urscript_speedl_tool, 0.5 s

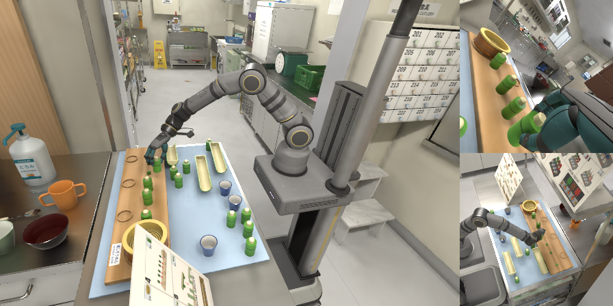R -247 540 755, -14 97 -19, -61 -23 -76, 26, tips 12 19 104, 18 59 105, 3 58 105. Base. Camera 651, 3 54 84, 100 -6 0

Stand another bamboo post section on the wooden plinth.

speedl(in_tool([-0.066, 0.004, 0.027, 0.02, -0.04, 0.19]), a=5)
rq_move(217)
set_thumb([0.000, 0.000, 0.000])
set_index([0.000, 0.000, 0.000])
set_middle([0.000, 0.000, 0.000])
set_base([0.000, 0.000, 0.000])
